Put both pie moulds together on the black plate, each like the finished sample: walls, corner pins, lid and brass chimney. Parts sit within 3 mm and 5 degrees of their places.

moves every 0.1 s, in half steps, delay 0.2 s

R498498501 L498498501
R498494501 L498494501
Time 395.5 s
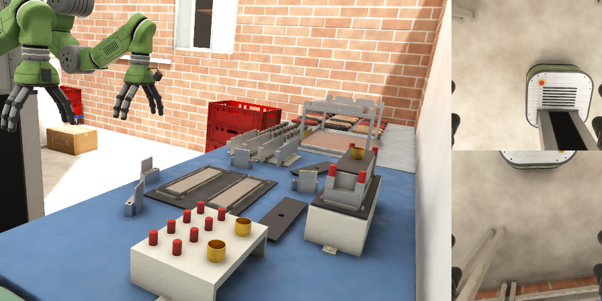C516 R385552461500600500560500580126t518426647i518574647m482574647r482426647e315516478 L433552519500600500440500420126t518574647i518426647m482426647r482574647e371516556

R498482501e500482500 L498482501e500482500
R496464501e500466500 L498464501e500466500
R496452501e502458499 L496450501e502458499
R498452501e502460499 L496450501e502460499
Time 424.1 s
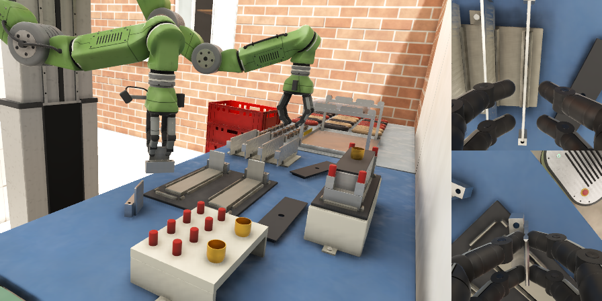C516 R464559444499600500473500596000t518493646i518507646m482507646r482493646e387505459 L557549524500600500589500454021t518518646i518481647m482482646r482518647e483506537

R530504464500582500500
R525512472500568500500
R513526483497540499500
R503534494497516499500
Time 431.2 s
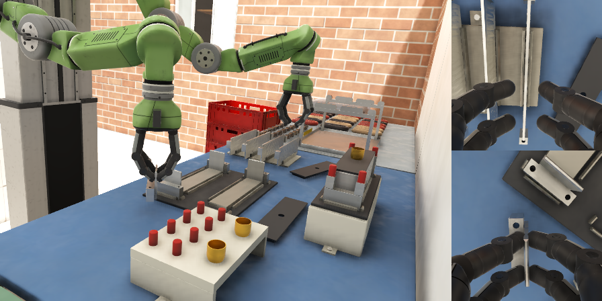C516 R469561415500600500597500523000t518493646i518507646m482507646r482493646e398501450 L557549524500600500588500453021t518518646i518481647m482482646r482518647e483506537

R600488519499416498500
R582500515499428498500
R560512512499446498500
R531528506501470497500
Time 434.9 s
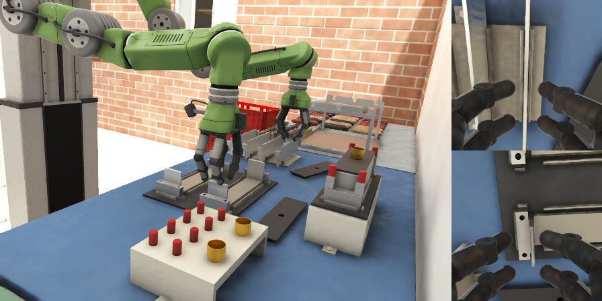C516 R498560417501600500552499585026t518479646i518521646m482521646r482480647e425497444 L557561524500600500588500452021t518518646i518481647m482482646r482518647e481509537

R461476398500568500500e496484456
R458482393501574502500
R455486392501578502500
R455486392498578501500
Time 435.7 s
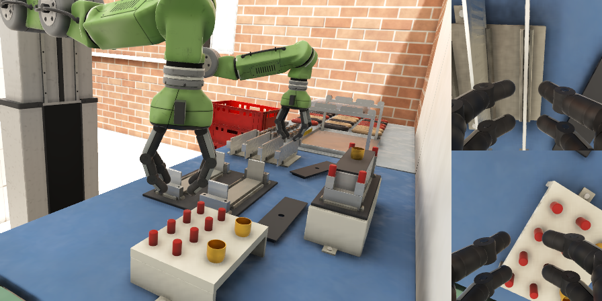C516 R482552377500600501600500504028t518478646i518522647m482522647r482477647e422488425 L557561524500600500588500452021t518518646i518481647m482482646r482518647e481509537

R472490431498548501500e503482457
R480492456497532499500e500502472 Le503502498
R489494481497516499500e502504487
Re504498495
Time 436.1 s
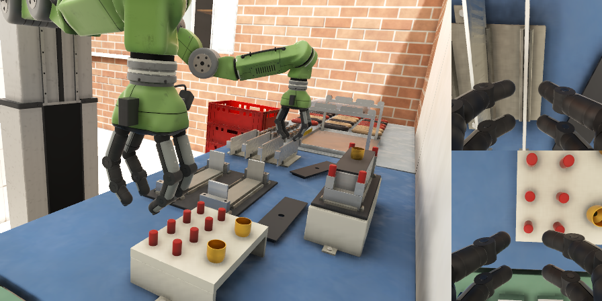C516 R475550358500600500591501458028t518478646i518522647m482522647r482477647e422482414 L557561524500600500588500452021t518518646i518481647m482482646r482518647e481509537

hold
hold
hold
R498500501
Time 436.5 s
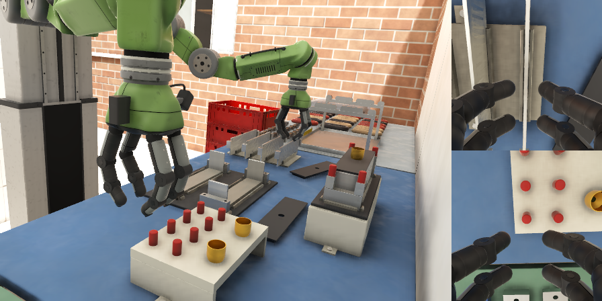C516 R474549355500600499587500452028t518478646i518522647m482522647r482477647e421483412 L557561524500600500588500452021t518518646i518481647m482482646r482518647e481509537

L497508502
L496526505
L496536505498500501500
L498532504
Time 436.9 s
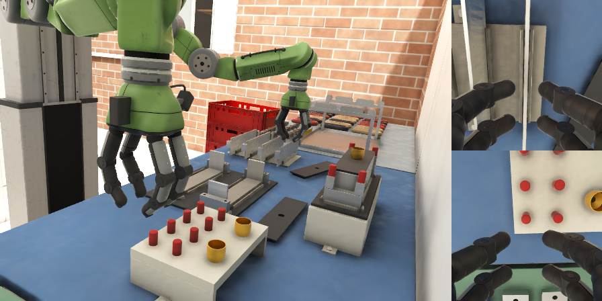C516 R474549355500600499588500452028t518478646i518522647m482522647r482477647e421483412 L557562524500600500588500452021t518518646i518481647m482482646r482518647e481510537

L499522503
L498508501
hold
hold
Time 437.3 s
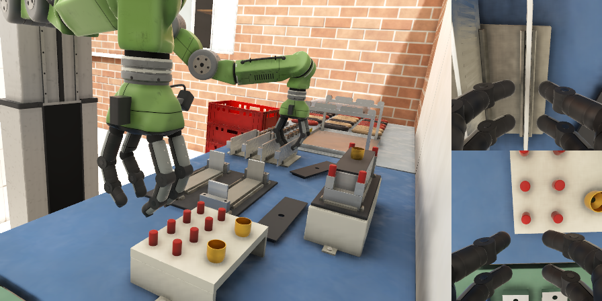C516 R474549355500600499588500452028t518478646i518522647m482522647r482477647e421483412 L557569524500600499588500452021t518518646i518481647m482482646r482518647e481510538

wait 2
L498498504
hold
L497498502
hold
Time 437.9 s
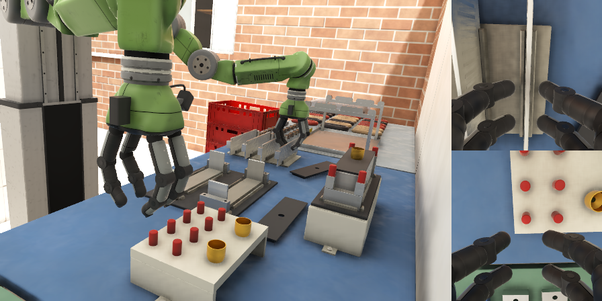C516 R474549355500600499588500452028t518478646i518522647m482522647r482477647e421483412 L557569524500600499588500452021t518518646i518481647m482482646r482518647e480511538

hold
Lt500498500i500503500m500502500r500497500
Lt500496500i500505500m500504500r500495500
Li500505500m500504500
Lt500496500i500505500m500504500r500495500
Lt500496500i500505500m500504500r500495500
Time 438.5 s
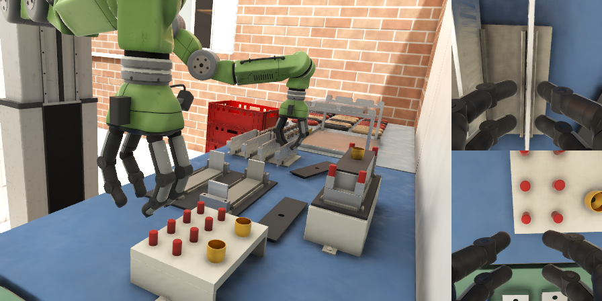C516 R474549355500600499588500452028t518478646i518522647m482522647r482477647e421483412 L557569525500600499588500452015t518515646i518484647m482484646r482515647e480511538

Li500505500m500504500r500495500
Lt500496501i500505500m500504500r500495500
Lt500496501i500505500m500504500r500495500
Lt500496500i500503500m500504500r500497500
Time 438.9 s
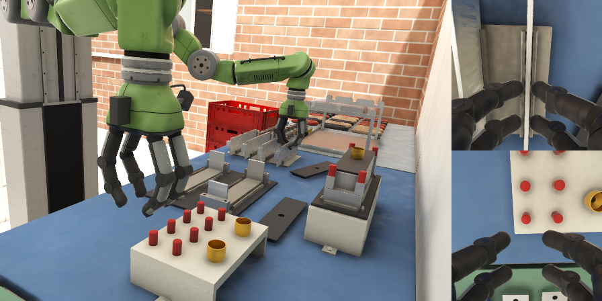C516 R474549355500600499588500452028t518478646i518522647m482522647r482477647e421483412 L557569525500600499588500452005t518511646i518490647m482488646r482510647e480511538

Lt500499499i500501499m500505500r500500499
Lt500494497i500510496m500507497r500491496
Lt500484492i500524487m500521488r500476487
Lt500475486i500535478m500532479r500465478
Lt500474484i500537475m500534477r500463475
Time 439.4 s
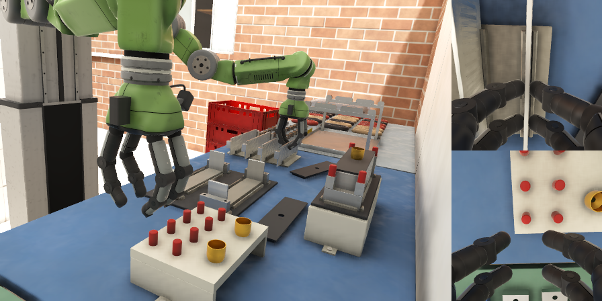C516 R474549355500600499588500452028t518478646i518522647m482522647r482477647e421483412 L556569525500600499588500452001t518509647i518492647m482492647r482509647e480511538

Lm500534477
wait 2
L498470501
L495446496
L484440472
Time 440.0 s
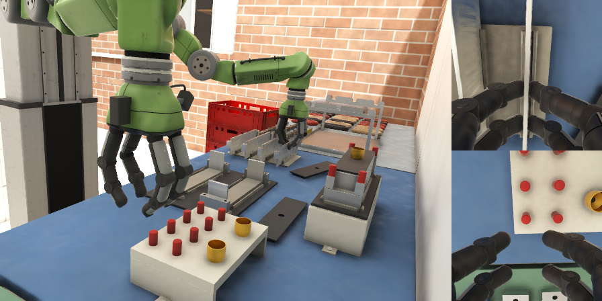C516 R474549355500600499588500452028t518478646i518522647m482522647r482477647e421483412 L557569525500600499588500452000t518506646i518493646m482493646r482506646e480511538

L472446442
L461456414
L451468394
L448476387
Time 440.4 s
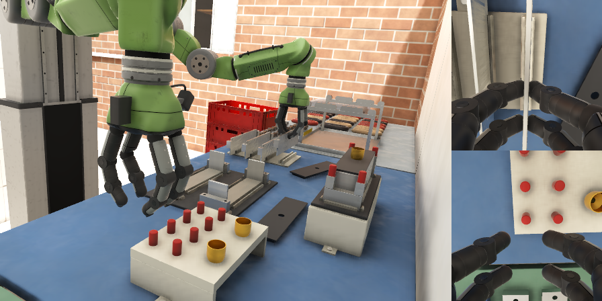C516 R474549355500600499588500452028t518478646i518522647m482522647r482477647e421483412 L554558519500600499588499452000t518506646i518493646m482493646r482506646e479510535

L447480385
L447482385
L448484387
L448482387
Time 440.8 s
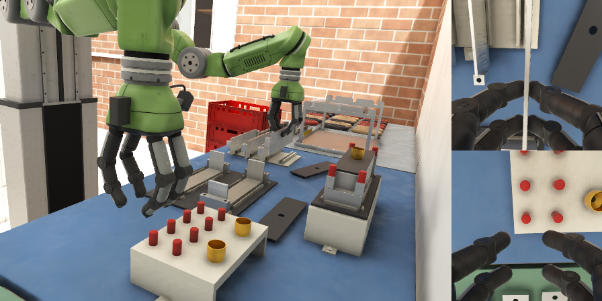C516 R474549355500600499588500452028t518478646i518522647m482522647r482477647e421483412 L543552495501600500588499452000t518506646i518493646m482493646r482506646e474509525

L448482387500500500500
L448482387
L447482390
L448488392
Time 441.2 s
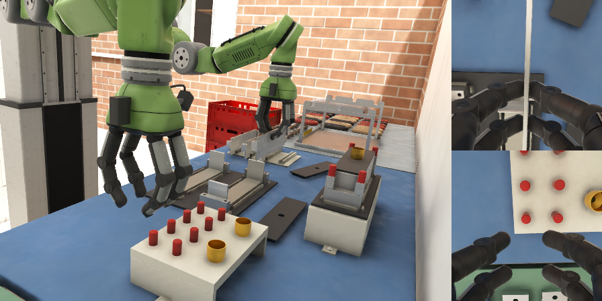C516 R474549355500600499588500452028t518478646i518522647m482522647r482477647e421483412 L532549469500600500588500452000t518506646i518493646m482493646r482506646e471506514

L452498399
L464518424
L475536452t500476485m500535476r500465476
L489548481
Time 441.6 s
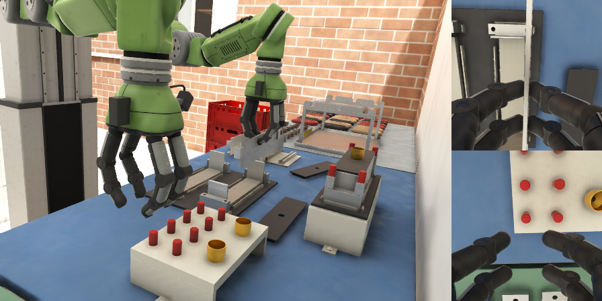C516 R474549354500600499588500452028t518478646i518522647m482522647r482477647e421483413 L522547448500600501588500452000t518506646i518493646m482493646r482506646e469499501

L497548499
L499532507
hold
hold
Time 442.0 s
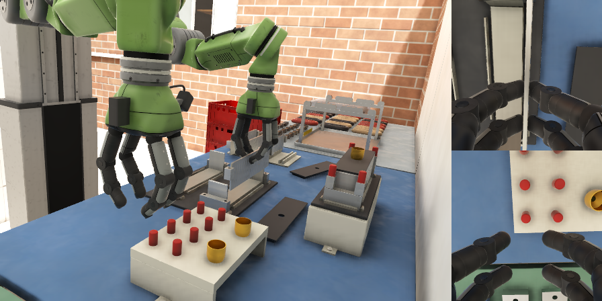C516 R474549354500600499588500452028t518478646i518522647m482522647r482477647e421483413 L517557438500600501588501452000t518506646i518493646m482493646r482506646e468499497

hold
hold
hold
L501498506
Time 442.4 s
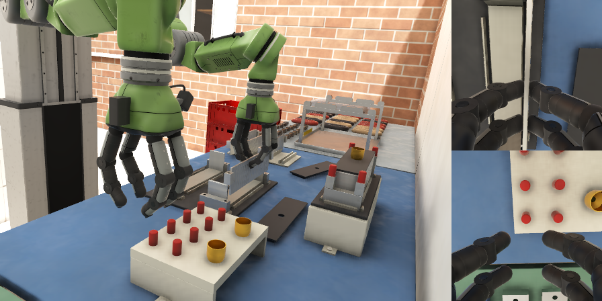C516 R474549355500600499588500452028t518478646i518522647m482522647r482477647e421483413 L518559438500600500588500452000t518506646i518493646m482493646r482506646e468500497

hold
L499498507
hold
hold
